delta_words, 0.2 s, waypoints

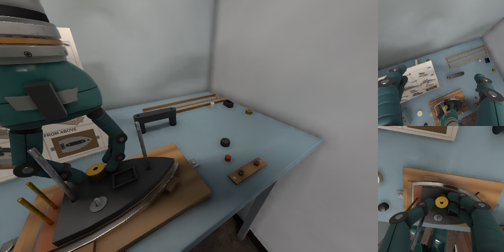R -150 157 134, 0 100 0, 74 0 67, 26, tips 0 -22 146, 12 21 147, -12 21 147. L -241 -176 312, -1 86 51, 99 -6 13, 126, tips 0 75 145, 12 -74 147, -12 -74 147. Base. Head -8 32. Camera 226, 0 53 85, 100 0 0

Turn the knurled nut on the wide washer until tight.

R near 1 close 8t500504500i500494500m500495500 L right 0 B500500500 E500500
